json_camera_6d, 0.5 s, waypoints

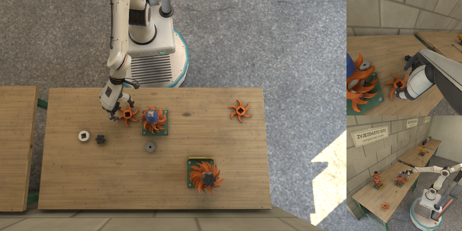R -249 -19 1136, 23 40 89, -73 67 -11, 50, tips 21 17 177, 21 115 178, 9 62 105, -14 57 94, -30 55 85. Base. Camera 1214, 0 -17 -98
{"arm": {"position": [-0.249, -0.019, 1.136], "rotation": [0.643, 0.623, -0.444, -0.730, 0.674, -0.113], "gripper": 0.050, "thumb": [0.021, 0.017, 0.177], "index": [0.021, 0.115, 0.178], "middle": [0.009, 0.062, 0.105], "ring": [-0.014, 0.057, 0.094], "little": [-0.030, 0.055, 0.085]}, "base": [0.000, 0.000, 0.000]}

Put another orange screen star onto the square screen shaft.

{"arm": {"position": [-0.249, -0.013, 1.171], "rotation": [0.643, 0.621, -0.448, -0.730, 0.673, -0.116], "gripper": 0.050, "thumb": [0.021, 0.018, 0.177], "index": [0.021, 0.115, 0.178], "middle": [0.009, 0.062, 0.105], "ring": [-0.014, 0.057, 0.094], "little": [-0.030, 0.055, 0.085]}, "base": [0.000, 0.000, 0.000]}
